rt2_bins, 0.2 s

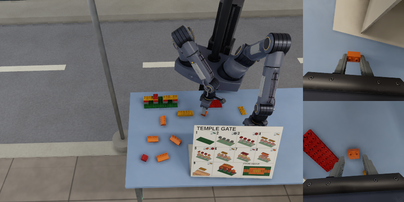R 357 96 48, 0 0 -100, 100 -4 0, 45. L 408 378 65, 0 0 -100, 59 -81 0, 31. Base. Camera 1269 245 1185, -55 -33 -77, -49 87 -2

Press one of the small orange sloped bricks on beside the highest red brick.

0 128 128 124 128 128 128 150 128 128 128 128 128 128 252 128 128 128
